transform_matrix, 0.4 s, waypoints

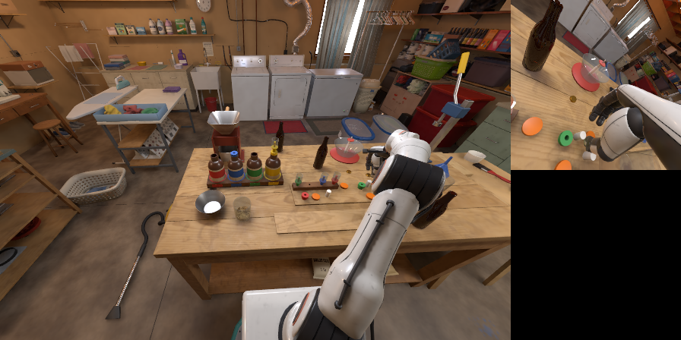R 682 -521 131, -6 -17 -98, 94 -34 0, 35, tips 22 38 176, 34 94 178, 9 95 178, -14 57 93, -30 55 85. Base. Camera 26 149 748, 75 -4 -66, -5 -100 0
matrix: 0.334 0.940 -0.064 0.682 0.925 -0.340 -0.166 -0.521 -0.178 -0.003 -0.984 0.131; gripper: 0.035; thumb: 0.022 0.038 0.176; index: 0.034 0.094 0.178; middle: 0.009 0.095 0.178; ring: -0.014 0.057 0.093; little: -0.030 0.055 0.085
base: 0.000 0.000 0.000

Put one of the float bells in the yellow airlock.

matrix: 0.352 0.933 -0.070 0.678 0.915 -0.359 -0.186 -0.543 -0.199 0.001 -0.980 0.095; thumb: 0.022 0.039 0.176; ring: -0.014 0.056 0.093
